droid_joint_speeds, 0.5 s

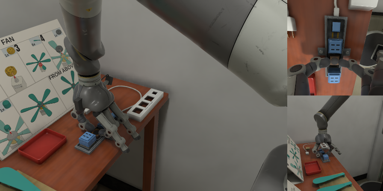R joints -16 55 -36 95 27 54 119, 619 -99 19, -5 0 -100, -99 -14 5, 20, tips 0 -25 158, 30 119 162, 0 19 160, -30 118 162. Torso joints 778. Camera 151 319 547, 49 -69 -54, -81 -59 2

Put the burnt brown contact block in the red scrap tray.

[-0.05, -0.09, -0.05, -0.01, -0.13, 0.12, -0.03, 0.97, 0.000, 0.003, 0.001, 0.000, -0.025, 0.016, 0.000, -0.002, 0.000, 0.000, -0.024, 0.017, 0.000]
